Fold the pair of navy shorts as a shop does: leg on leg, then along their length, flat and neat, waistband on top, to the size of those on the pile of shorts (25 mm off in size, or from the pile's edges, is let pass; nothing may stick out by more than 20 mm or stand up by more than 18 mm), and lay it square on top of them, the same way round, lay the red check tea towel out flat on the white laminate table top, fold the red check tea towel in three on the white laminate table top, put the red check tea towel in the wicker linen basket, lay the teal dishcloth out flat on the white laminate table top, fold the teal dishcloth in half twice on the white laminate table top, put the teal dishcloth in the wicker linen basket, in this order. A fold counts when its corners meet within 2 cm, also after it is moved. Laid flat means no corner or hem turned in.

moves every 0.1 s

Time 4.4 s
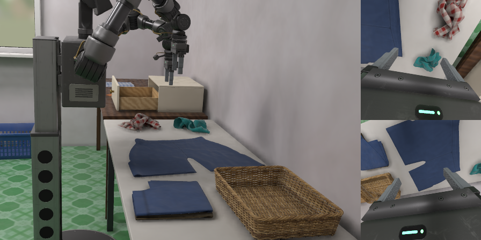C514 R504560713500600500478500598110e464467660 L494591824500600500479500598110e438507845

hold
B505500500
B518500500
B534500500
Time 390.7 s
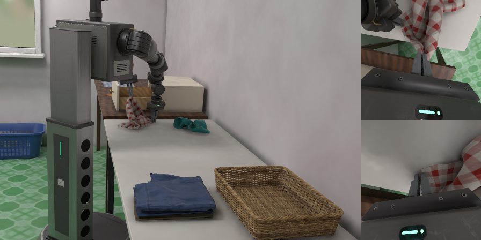C514 R472665884491600503433497426006e477565827 L436628896522597491403521486003e367527903

R499501499500500500503
hold
hold
R500501499500500500497
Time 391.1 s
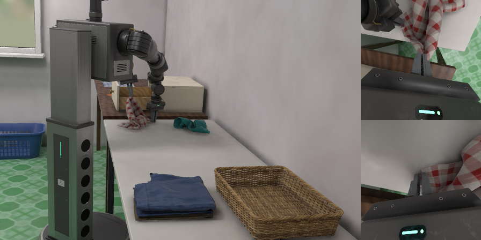C514 R471665884491600503433497426007e477565827 L435628896522597491403521486003e367527903

hold
hold
hold
hold
R500501500500500500497
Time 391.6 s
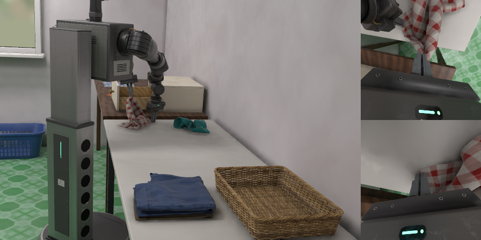C514 R471665884491600503433497426002e478565827 L435628896522597491403521486003e367527903

hold
hold
R501497498500500500504
R502491497
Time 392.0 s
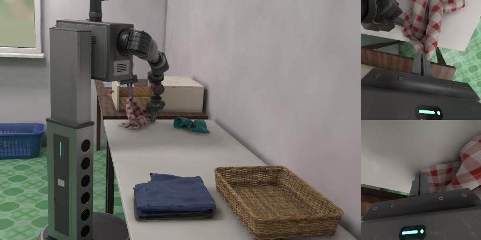C514 R472664884492600503433497426002e479565827 L435628896522597491403521486003e367527903

R504486496501500499500
R504483496
R503481495501500499500
R502482495
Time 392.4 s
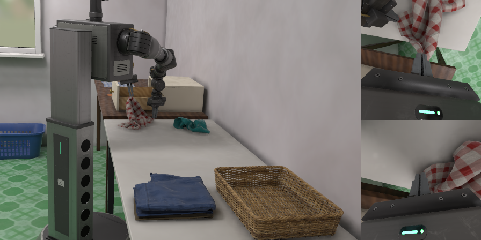C514 R473656882493600505433499426002e489559826 L436628896522597491403521486003e367527903

R502485496501500500500
R503488497501500500500e513488499
R502493498
hold
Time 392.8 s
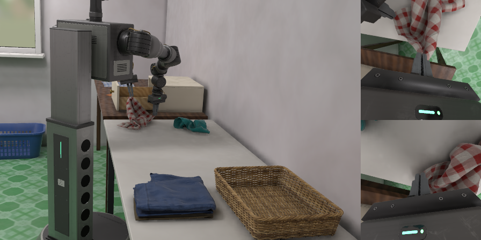C514 R474652881493600506433500426002e495554825 L436628896522597491403521486003e367527903

hold
hold
R500495498500500499500 L500500500500498500500
R502490496500499499500 L500499500500495501500
R503487495501498499500 L500499500500494501500
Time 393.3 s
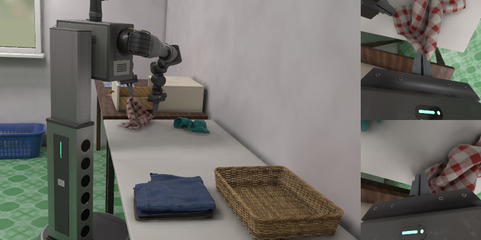C514 R474650880494600506433501426002e496552825 L435628896522597492404520483003e367527903

R503486494501498499500 L501499500501493501500
R503485494500499498500 L501499500501493501500
R503484494500499498500 L500498500501493501500
R502483493500498498500 L500497500501492501500
